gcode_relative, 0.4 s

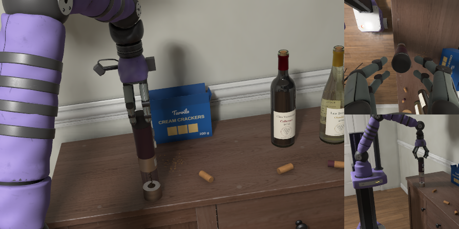R 256 457 262, 0 0 -100, 0 100 0, 58, tips 18 -38 146, 18 36 146, -18 36 147, -18 -36 146. Camera 304 -500 735, 3 89 -46, 99 -9 -11

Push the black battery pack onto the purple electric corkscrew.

G91 G1 X-10.4 Y-18.6 Z53.7 A0.0 B0.0 C0.0 S69.4
